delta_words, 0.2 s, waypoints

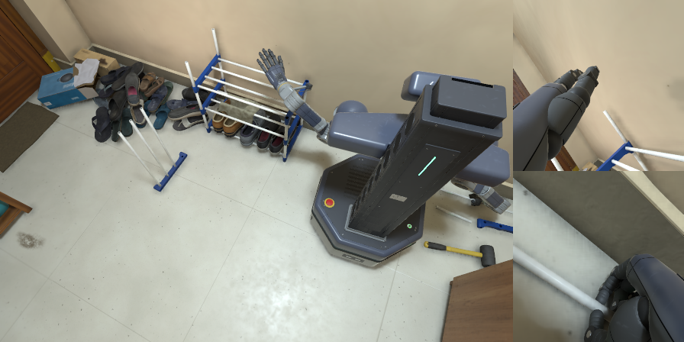R 1113 1590 646, -1 100 1, 39 0 92, 0, tips 18 34 106, 19 54 108, 6 43 68, -10 40 61, -21 39 55. L 17 1005 1064, -35 62 70, 27 78 -56, 29, tips 55 -104 74, 27 -143 97, 4 -153 102, -18 -145 97, -40 -123 85. Base. Camera 1586, -5 88 48, 100 5 0

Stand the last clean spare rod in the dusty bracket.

R left 2 up 16 near 1 tipright 1t502516490i504481487m500500496r500501496l500501497 L right 0 close 1t500500500i500500500m500500500r500500501 B500500500
